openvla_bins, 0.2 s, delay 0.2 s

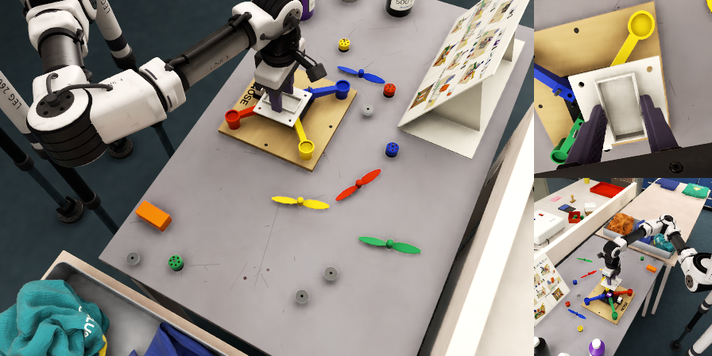R 30 -159 979, 7 49 87, -48 78 -40, 36. Base. Camera 896, -7 -49 -87

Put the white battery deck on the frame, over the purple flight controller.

131 125 140 128 128 128 61 128 128 128
